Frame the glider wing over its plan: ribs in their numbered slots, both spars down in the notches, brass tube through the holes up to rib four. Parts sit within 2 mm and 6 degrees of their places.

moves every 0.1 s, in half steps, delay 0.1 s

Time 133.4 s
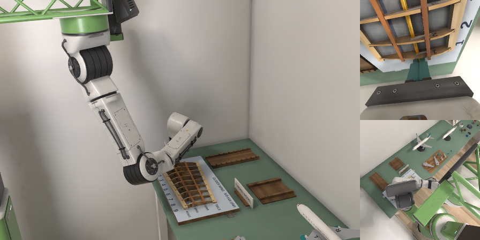C523 R485704613490594531404500471005e462653517

hold
R500500500500500500510
R500498500500500500509
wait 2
R500500500
hold
R500496500
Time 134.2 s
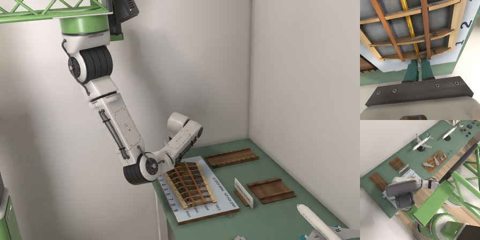C523 R486704613490595531404500471014e462653517

R500474500
R498446499
R484422492
R465412484
R447418476
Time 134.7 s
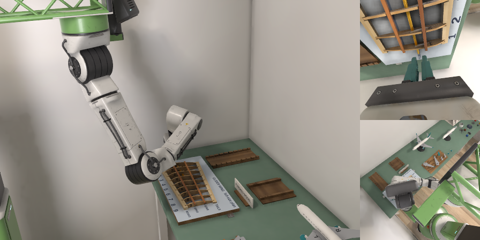C523 R484694612490595531404500471014e464652516

R435432471
R442448473
R458464479
R477482489
hold
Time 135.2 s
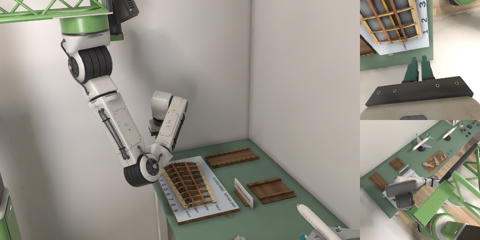C523 R471677606491595531404500471014e463651510

hold
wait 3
R500500500500500500540
R500500500500500500540
R500500500500500500540
R500500500500500500540
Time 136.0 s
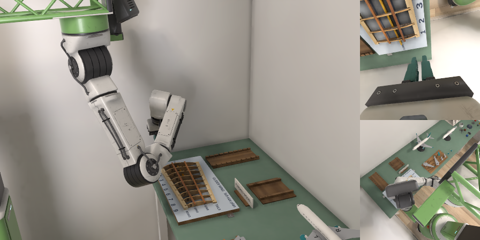C523 R470677605490595531404500471016e463651510

R500500500500500500540
R500500500500500500540
R500498500500500500540
R500498500500500500540
R498500500500500500538
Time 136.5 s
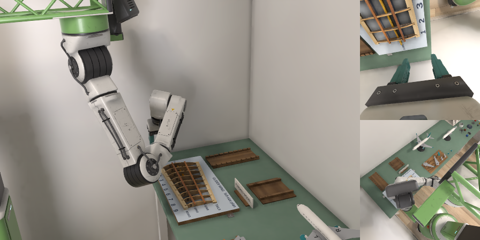C523 R470677605490595531404500471060e463651510

hold
hold
hold
hold
hold
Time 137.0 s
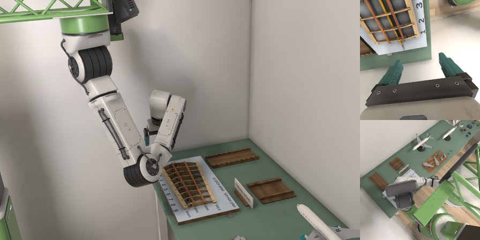C523 R470677605490595531404500471094e463651510

hold
hold
hold
hold
hold
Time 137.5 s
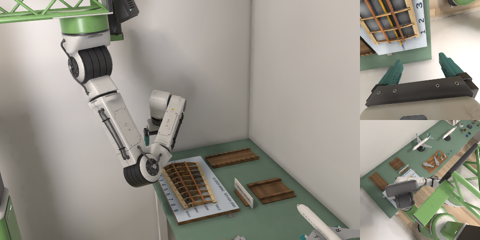C523 R470677605490595531404500471094e463651510

hold
hold
hold
hold
hold
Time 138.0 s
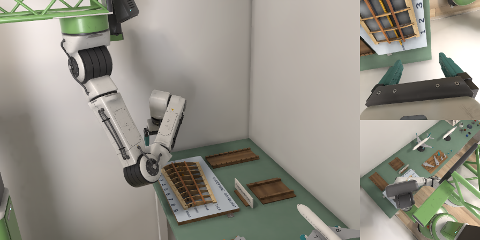C523 R470677605490595531404500471094e463651510

done
